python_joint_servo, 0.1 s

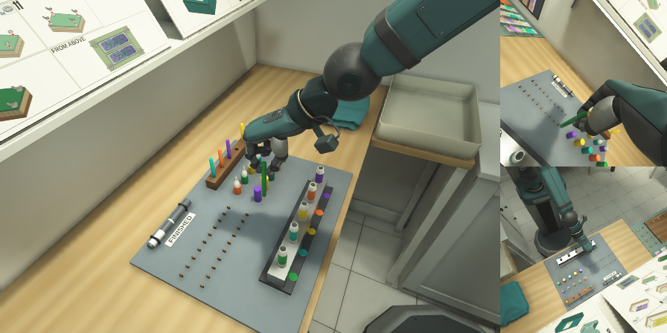R joints -8 27 113 1 0, 619 97 1004, 4 0 -100, 99 15 4, 0, tips 15 35 124, 16 56 125, 7 45 63. Torso joints 682. Camera 433 451 1383, 38 -62 -68, -87 -49 -4
arm.servo_j([-0.146, 0.466, 1.968, 0.018, -0.003])
arm.gripper.move(0.000)
arm.move_thumb(0.015, 0.035, 0.124)
arm.move_index(0.016, 0.056, 0.125)
arm.move_middle(0.007, 0.045, 0.063)
torso.move(0.682)

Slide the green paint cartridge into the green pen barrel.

arm.servo_j([-0.232, 0.382, 2.063, 0.014, 0.001])
arm.move_thumb(0.016, 0.043, 0.122)
arm.move_index(0.017, 0.049, 0.122)
arm.move_middle(0.007, 0.044, 0.063)
